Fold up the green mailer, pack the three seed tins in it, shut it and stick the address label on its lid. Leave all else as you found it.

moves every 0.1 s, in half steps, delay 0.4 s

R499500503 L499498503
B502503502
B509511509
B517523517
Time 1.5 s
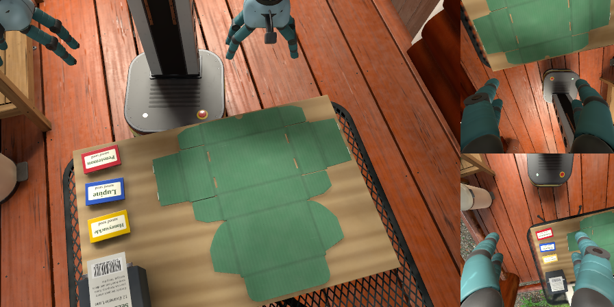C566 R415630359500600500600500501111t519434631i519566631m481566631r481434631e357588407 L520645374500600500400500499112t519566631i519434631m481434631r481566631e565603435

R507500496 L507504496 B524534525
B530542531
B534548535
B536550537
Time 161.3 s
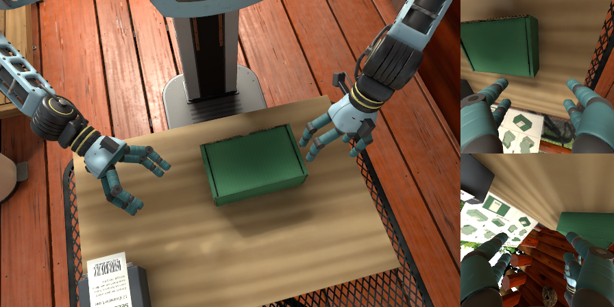C566 R461672308576542451538532587088t519448631i519552631m481552631r481448631e373630393 L555665326478595478595526520088t519552631i519448631m481448631r481552631e603602405

R478502484466508513500t500512500i500489500m500488500r500513500
R459506470437514522500
R454506468432514525500t500512500i500489500m500489500r500513500
R463508477448512521500t500512500i500489500m500489500r500512500
R473508483463512520500t500512500i500489500m500488500r500512500
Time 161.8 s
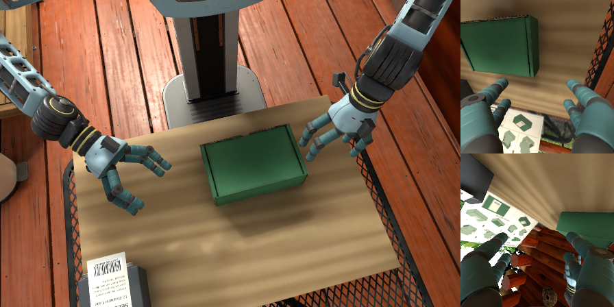C566 R462672308576542451538532587088t519448631i519552631m481552631r481448631e373630392 L555665326478595478595526520088t519552631i519448631m481448631r481552631e603602405

R476510485471512518500t500512500i500489500m500488500r500512500e502502499 Le496496497
R479510486474512519500t500512500i500488500m500488500r500512500
R477512487475512518500t500511500i500488500m500488500r500512500
R475508484472512520500t500505500i500488500m500493500r500505500
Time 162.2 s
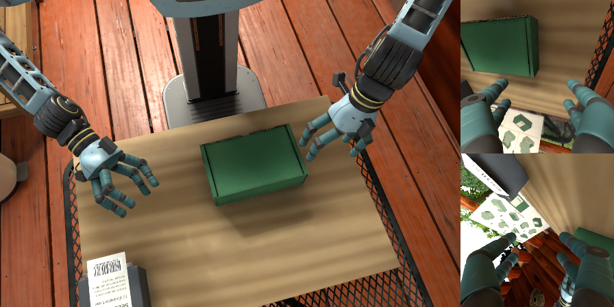C566 R455673303568532434537562569061t519463631i519540631m481539631r481462631e372630395 L555665326478595478595526520088t519552631i519448631m481448631r481552631e603602405

R464518474458520536500t500504500i500494500m500494500r500505500
R451530463444530553500i500497499m500497499
R442544454439542569500t500507498i500491497m500489497r500510497
R439548453443548571500t500503499i500494498m500495498r500504499
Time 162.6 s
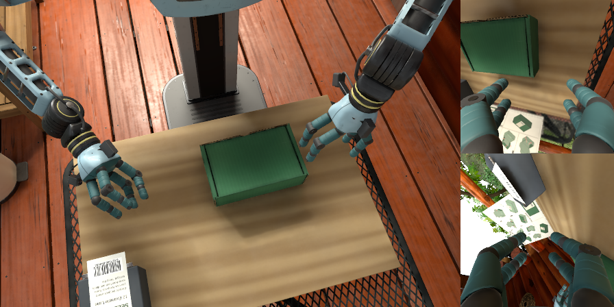C566 R451675300560527425534576555032t519478631i519526632m481525631r481476631e372630395 L555665326478595478594526520088t519552631i519448631m481448631r481552631e603602405

R456536469463538554500t500499500i500500501m500500501r500500501
R476520485480522531500t500497501i500503501
R492506498492510511500i500503501m500503501
Rr500499500
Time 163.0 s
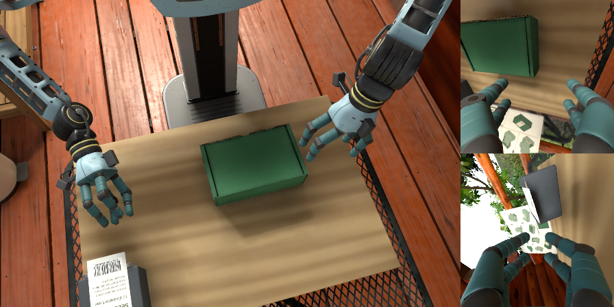C566 R444679294542518411517595527019t519483631i519518631m481518631r481482631e373633391 L555665326478595478595526520088t519552631i519448631m481448631r481552631e603602405

hold
hold
R507500476
R513502452
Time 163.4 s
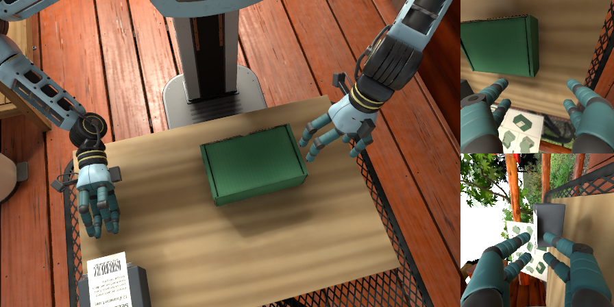C566 R438683289524510403497599510019t519482631i519517631m481517631r481482631e376637386 L555665326478595478595526520088t519552631i519448631m481448631r481552631e603602405

R517502439
R515502444
R513500452
R509498461
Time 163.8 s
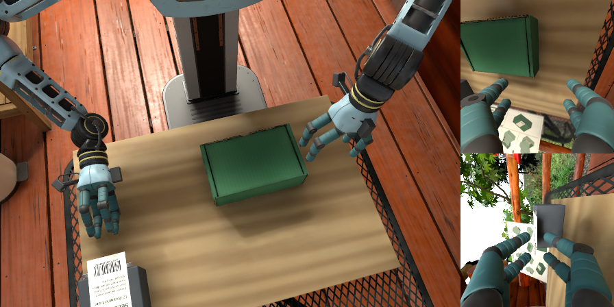C566 R438684288523510403497599510019t519482631i519518631m481518631r481482631e377638385 L555665326478595478595526520088t519552631i519448631m481448631r481552631e603602405

R507498476
hold
hold
hold
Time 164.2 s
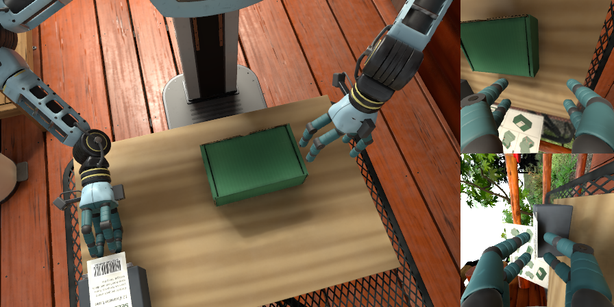C566 R440684278523510403497600510019t519482631i519518631m481518631r481482631e381641379 L555665326478595478595526520088t519552631i519448631m481448631r481552631e603602405

hold
Rt500505500i500496500m500496500r500505500
hold
Rt500505500i500495500m500496500
Rt500505500i500495500m500496500r500505500
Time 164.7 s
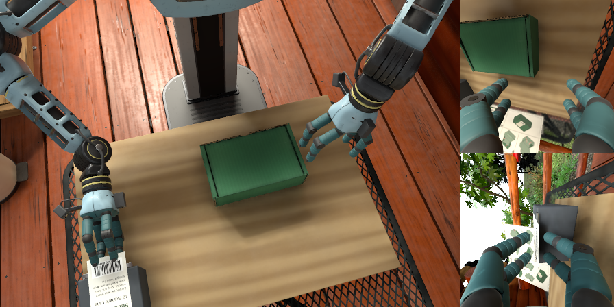C566 R441684275523510403497599510019t519482631i519518631m481518631r481482631e382642377 L555665326478595478595526520088t519552631i519448631m481448631r481552631e603602405

Rt500505500i500495500m500496500r500505500
Rt500505500i500495500m500496500r500505500
Rt500505500i500495500m500496500r500505500
Rt500505500i500495500m500496500r500505500
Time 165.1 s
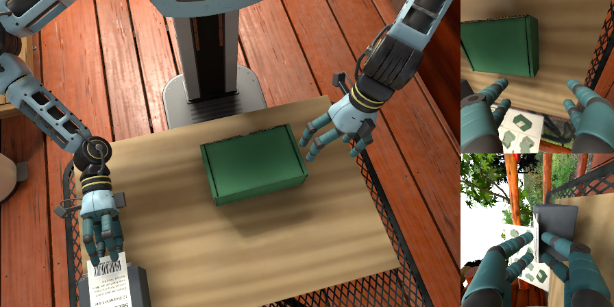C566 R441684275523510403497599510010t519487631i519514631m481514631r481487631e382642377 L555665326478595478595526520088t519552631i519448631m481448631r481552631e603602405

R501496502i500495500m500496500r500504500
Rt500500499m500496500r500501500
Rt500503498i500496498m500498499r500503498
Rt500507496i500491495m500492496r500510495
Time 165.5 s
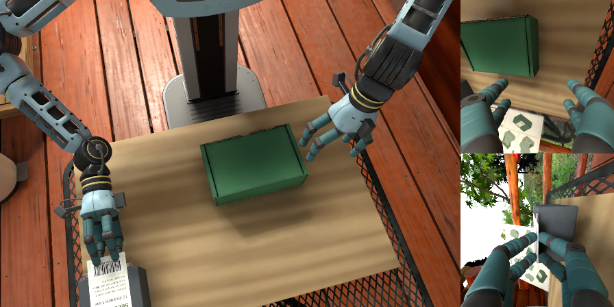C566 R441684275523510403497599510000t519493631i519508631m481510631r481492631e382642377 L555665326478595478595526520088t519552631i519448631m481448631r481552631e603602405

Rt500512495i500486492m500487493r500516492
Rt500512495i500484492m500486493r500516492
hold
R501498502t500510495i500484492m500486493
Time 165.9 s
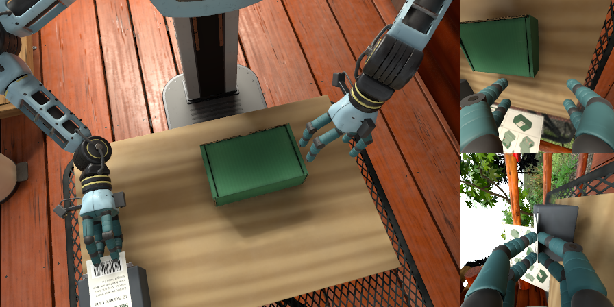C566 R441684275523510403497599510000t519493631i519507632m481507631r481493631e382642378 L555665326478595478595526520088t519552631i519448631m481448631r481552631e603602405

R499492503
R499480507
R497462515
R494442528
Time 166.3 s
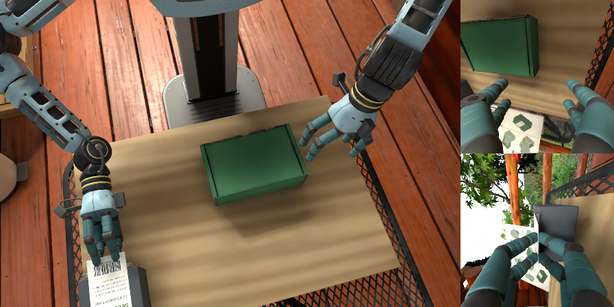C566 R441684275523510403497600510000t519495631i519507631m481507630r481495630e382642377 L555665326478595478595526520088t519552631i519448631m481448631r481552631e603602405

R497432540
R505430547
R527440558503500501500
R557456574505498502500
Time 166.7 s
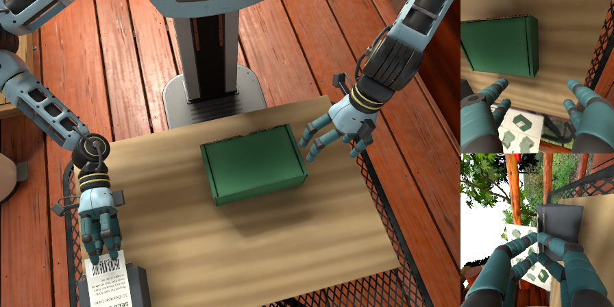C566 R441681276523510403497599510000t519495631i519507631m481507630r481495630e381641378 L555665326478595478594526520088t519552631i519448631m481448631r481552631e603602405

R583470587508498502500
R597480596508498502500
R605484598508498502500
R609488594508498502500
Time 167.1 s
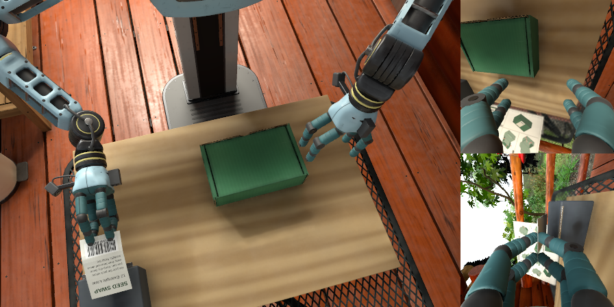C566 R442670284523511403497599511000t519495631i519507631m481507630r481495630e377636384 L555665326478595478595526520088t519552631i519448631m481448631r481552631e603602405

R612490590508498502500e549528435
R614490586508498502500e567530421
R616490585508498502500
R619490586511500503500
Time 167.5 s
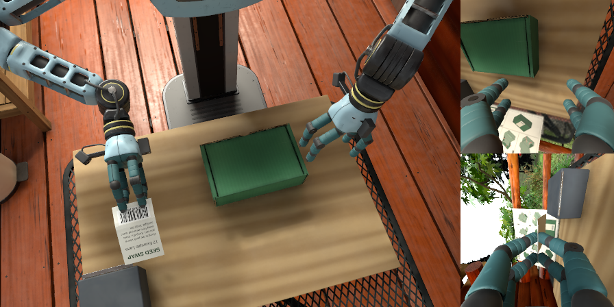C566 R458666300524516404496599515000t519495631i519507631m481507630r481495630e378636383 L555665326478595478595526520088t519552631i519448631m481448631r481552631e603602405

R618490585511500503500
R618490585510500502500
R609494580508500502500
R595498572508500502500
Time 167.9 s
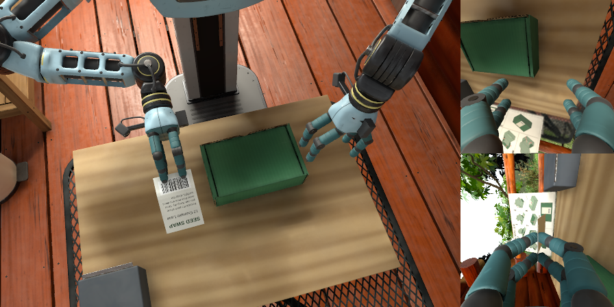C566 R477665313524521405494598520000t519495631i519507631m481507630r481495630e387641371 L555665326478595478595526520088t519552631i519448631m481448631r481552631e603602405

R581502563
R573504556505500502500
R558504544
R533502528
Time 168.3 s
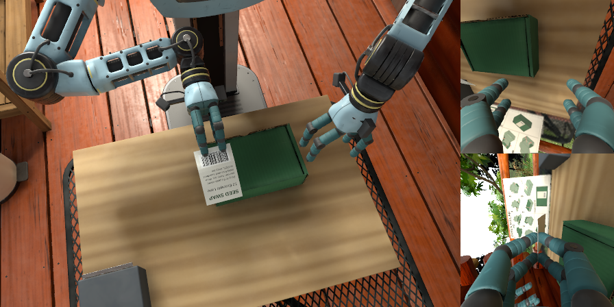C566 R497664327524527407493596526000t519495631i519507631m481507630r481495630e408649358 L555665326478595478595526520088t519552631i519448631m481448631r481552631e603602405

R514500513502498499500
R502500504502498499500
hold
hold
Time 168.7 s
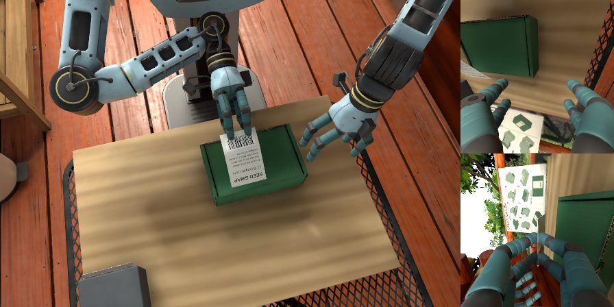C566 R509665335523530407492595529000t519495631i519507631m481507630r481495630e426654354 L555665326478595478594526520088t519552631i519448631m481448631r481552631e603602405

hold
hold
R496498502
hold
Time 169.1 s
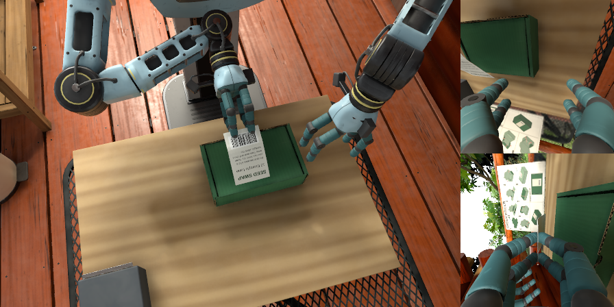C566 R510665336524531408492595530000t519495631i519507631m481507630r481495630e429654354 L555665326478595478594526520088t519552631i519448631m481448631r481552631e603602405

hold
R498500501
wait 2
R498516501503500501500 L460502494508498494500t500488500i500512500m500512500r500489500
R498530501505500502500 L422506485516498487500
R496540500505500502500 L389510480522498482500t500488500i500511500m500512500r500489500
R496538500505500502500 L380512478524498481500t500488500i500511500m500512500r500489500
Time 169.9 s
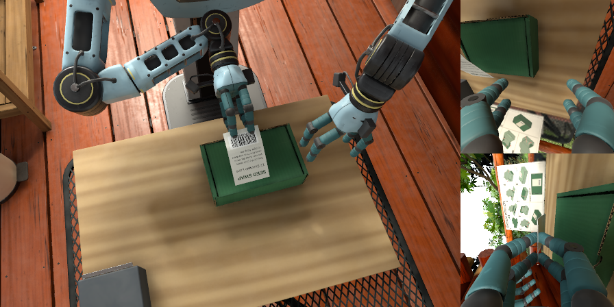C566 R510665336524531408492595530000t519495631i519507631m481507630r481495630e428654354 L555665326478595478594526520088t519552631i519448631m481448631r481552631e603602405

R496532502505500502500 L380512478524498481500t500488500i500512500m500512500r500488500
R498526505507500501500 L382512479524498481500t500489500i500512500m500512500r500488500
R499526507515500503500 L389516482520498482500t500495500i500505500m500505500r500490500
R498526508522500507500 L397524485517498484500t500496500i500505500m500505500r500495500
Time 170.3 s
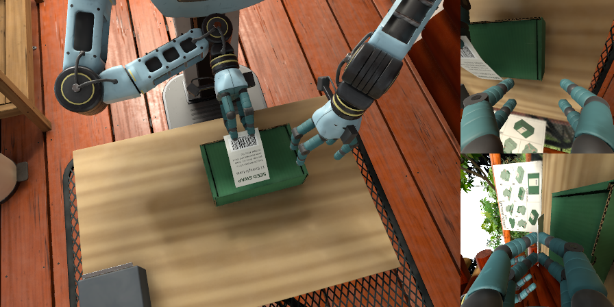C566 R510669336523533408491594532000t519495631i519507631m481507630r481495630e428656354 L546666324484598485596519522066t519541631i519458631m481459631r481543631e594600397

R498526508530500509500t500509496i500483491m500485492 L417534492i500504499m500504499r500497499
R498524508534500509500 L439544496504500495500t500494499i500510498m500510498r500492498
R499524507537500510500 L465552503t500499500i500502500m500501500r500498500
R501522506537500510500 L484554504t500501500
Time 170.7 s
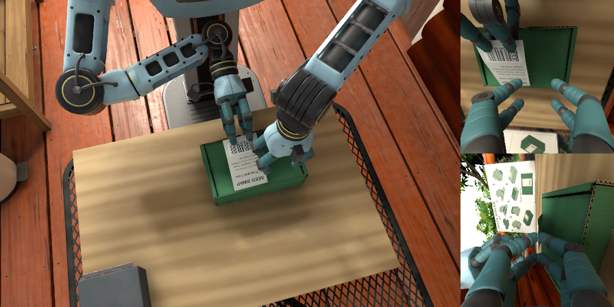C566 R509674336523537410491593536000t519495631i519507631m481507630r481495630e427657355 L526668321496600499597505525042t519528631i519470631m481471631r481530631e572601383

R502514504526500506500 L496552505
L500544504
L500538504r500501500
L502530504
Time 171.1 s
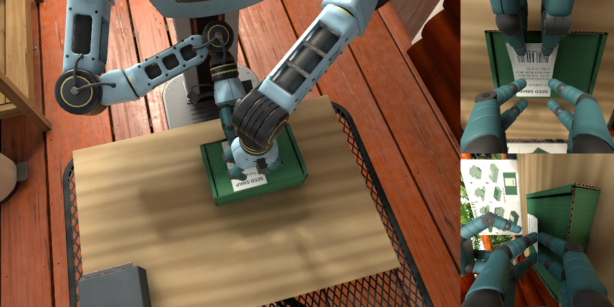C566 R509679337520554418486584552000t519495631i519507631m481506630r481495631e427659356 L514675320500600504597499526031t519524631i519476630m481477630r481524630e559607378

L502526504
hold
hold
R502500499
